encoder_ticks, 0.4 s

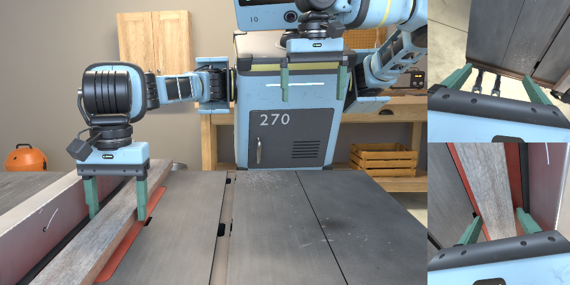R joints 113 37 -82 46 84 -96 13, 647 -411 989, 0 -1 -100, -7 -100 1, 75. L joints 140 9 -88 87 -64 97 -100, 432 -21 1161, 0 0 -100, 0 -100 0, 110. Torso joints 434. Camera 1226 -232 1237, -98 -1 -22, -1 100 -3
3336,2465,1117,2571,2998,958,2199,75,3638,2148,1052,3036,1316,3156,914,110,434

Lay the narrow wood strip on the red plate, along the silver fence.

3387,2463,1134,2574,2994,896,2203,75,3638,2148,1052,3037,1316,3156,914,110,434
